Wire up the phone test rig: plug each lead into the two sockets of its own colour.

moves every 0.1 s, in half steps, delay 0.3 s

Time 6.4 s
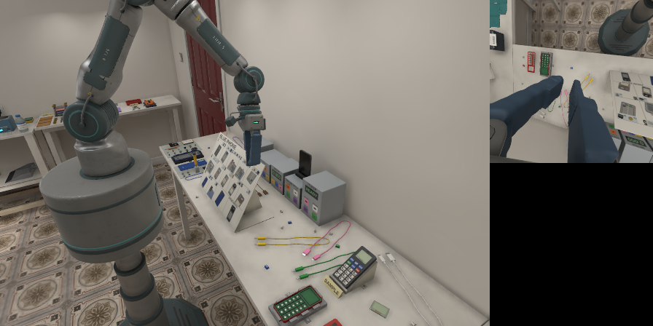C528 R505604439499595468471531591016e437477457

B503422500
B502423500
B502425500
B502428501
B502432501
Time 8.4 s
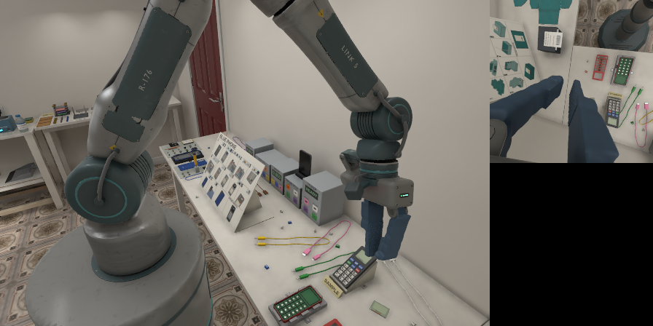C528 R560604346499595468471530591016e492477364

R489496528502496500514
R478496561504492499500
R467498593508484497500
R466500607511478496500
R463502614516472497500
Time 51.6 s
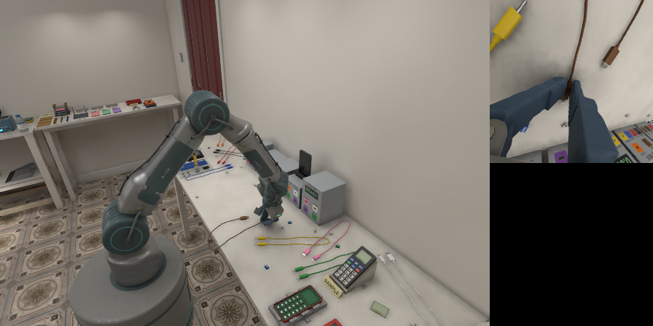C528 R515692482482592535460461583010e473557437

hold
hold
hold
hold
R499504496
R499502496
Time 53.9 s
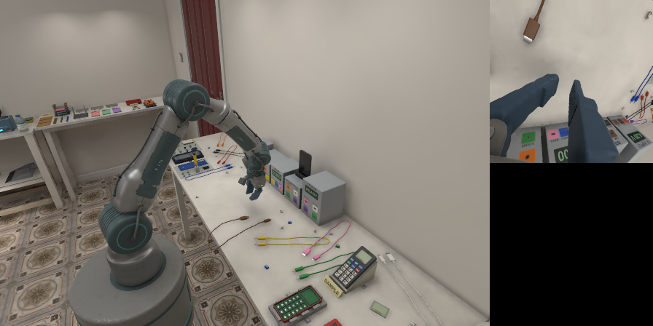C528 R500677513482593533460462583023e458551449

R463496606
R463496606
R463496606
R465496605502500498500
R465496605
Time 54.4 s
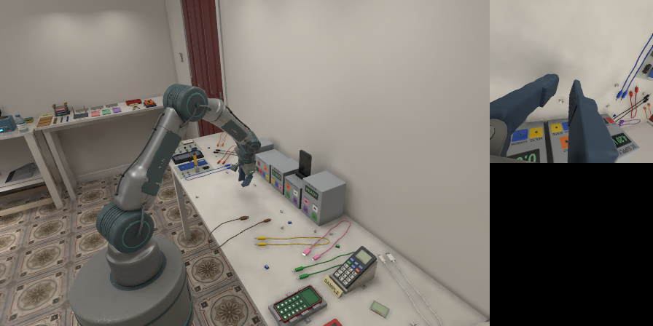C528 R491676541482593533460462583023e454557463

R465496603
R465496603
R465500603
R465504603
R467512593
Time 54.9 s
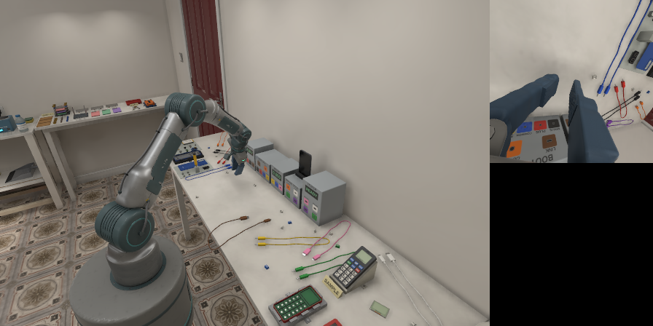C528 R482676568483593533459463583023e450567477

R473518580
R482526560
R489530540
R493524521
R497510507
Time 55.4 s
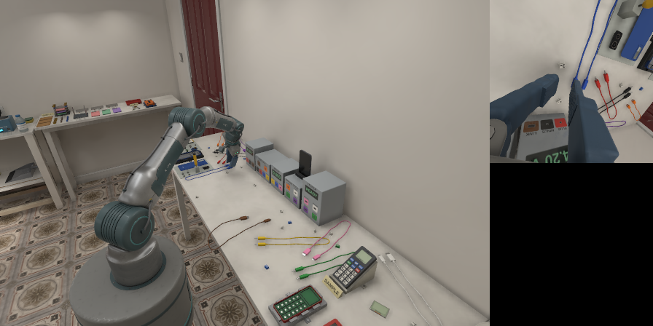C528 R475679593483593533459463584023e447584491

hold
hold
R500498498
hold
R498500498500500500488
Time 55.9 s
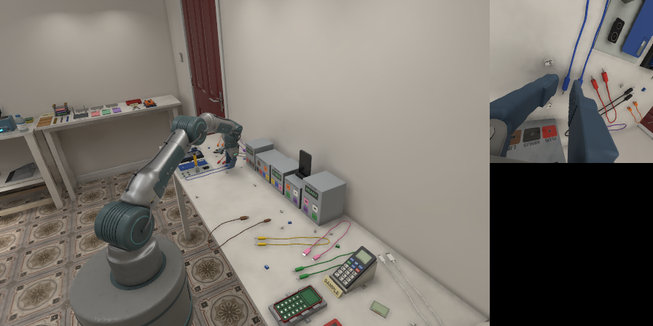C528 R473684599483593534459463583023e446591495

R494512503500502500500
R493528509502504500500
R494534511
R497526507
R498518502500500500500
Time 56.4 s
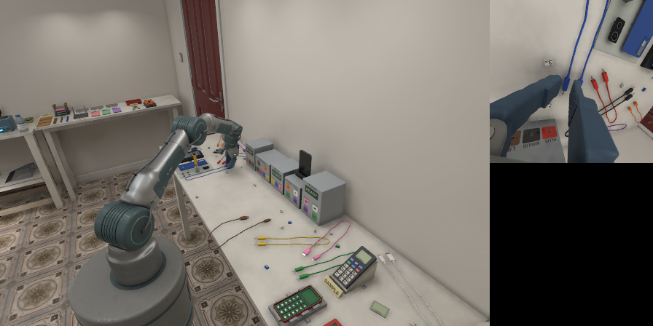C528 R473685599483593534460462583011e446592496

R498514502
R498510500
R498508498
R499508496
hold
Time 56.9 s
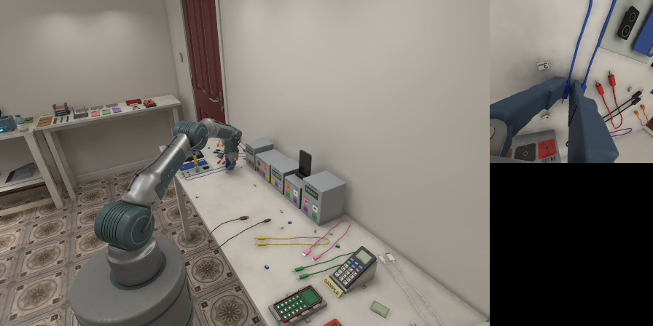C528 R472692602484593534461462584011e446598498

hold
R499508496500500500496
hold
hold
hold
hold
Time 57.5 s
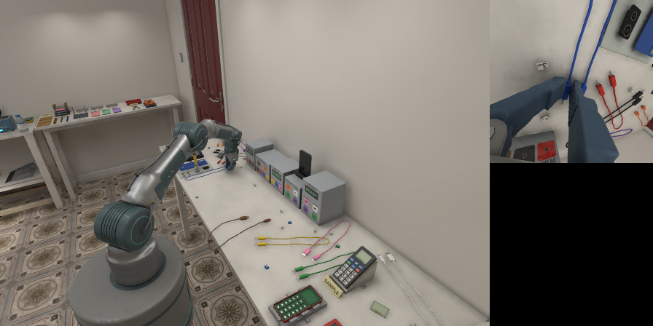C528 R472693602484593534461462584011e446599498

hold
R497502496
R497494496
R497482496
R499464496
R499460496
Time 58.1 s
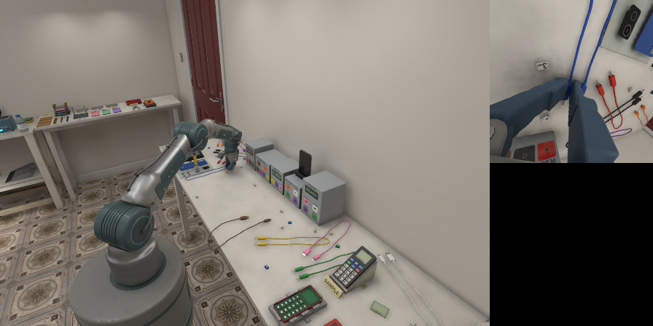C528 R472693602484592535461462584008e446599498

hold
hold
hold
hold
R499494496
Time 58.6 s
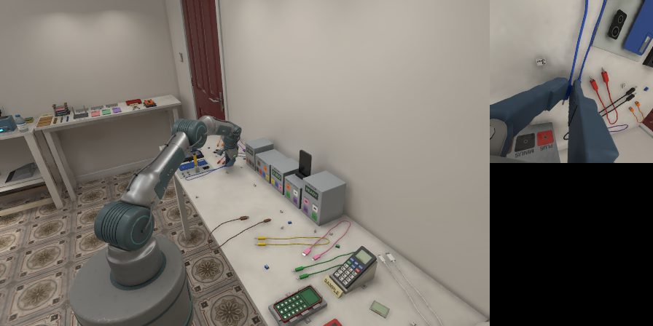C528 R472687602484593534461462584008e446595497

hold
R499494496
R499494496
hold
hold
R499496496
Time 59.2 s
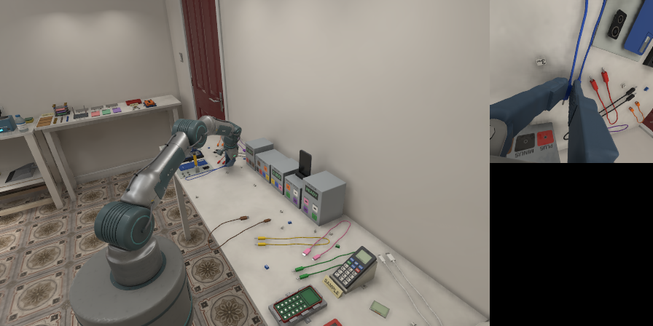C528 R472687602484593534461462584008e446595497

hold
R499494494
R499476480
R500454462
R504438430
R508444401
R498460379493500497500
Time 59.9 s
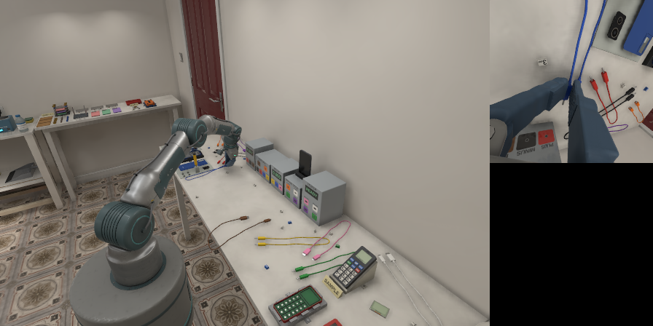C528 R472686601484593534461462584008e446593496

R481478367487500494500
R479496364483498493500
R497508365480498491500
R546514389478498492500
R592512421476498490500
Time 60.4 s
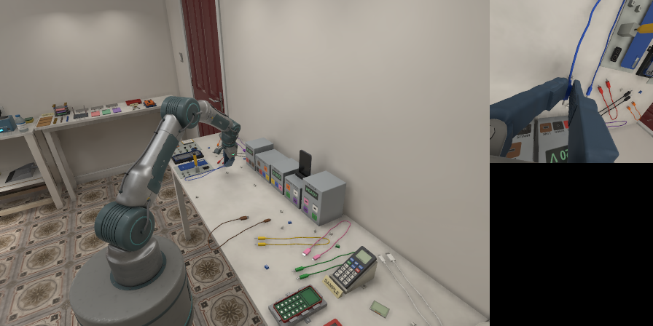C528 R471675577486594532460465585008e443568481

R621518461478498492500
R624524489482500491500
R607532510487500494500
R585532524
R562532528497500496500
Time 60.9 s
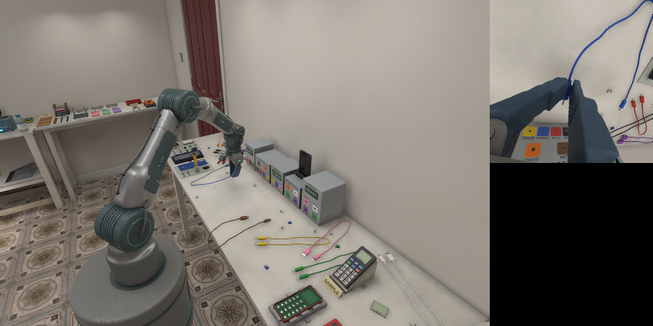C528 R485678553492598516457483589008e448563475

R543526525
R521514515
R507504505
hold
hold
